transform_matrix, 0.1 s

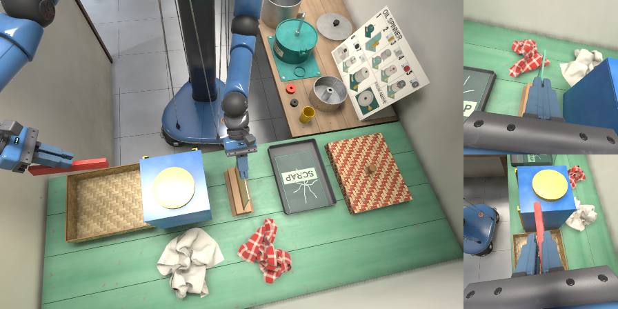R 717 -250 1188, 0 66 -75, 95 23 20, 11. L 687 213 1024, 77 18 -61, 22 -98 -1, 2. Base. Camera 923 143 1805, -36 4 -93, -2 100 5
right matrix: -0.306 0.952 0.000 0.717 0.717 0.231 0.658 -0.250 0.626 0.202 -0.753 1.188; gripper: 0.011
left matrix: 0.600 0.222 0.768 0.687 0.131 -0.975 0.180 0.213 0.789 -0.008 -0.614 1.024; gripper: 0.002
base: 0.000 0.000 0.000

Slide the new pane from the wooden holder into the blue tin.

right matrix: -0.306 0.952 0.000 0.717 0.717 0.231 0.658 -0.250 0.627 0.202 -0.753 1.188; gripper: 0.000
left matrix: 0.601 0.222 0.768 0.686 0.131 -0.975 0.179 0.213 0.789 -0.007 -0.615 1.032; gripper: 0.000
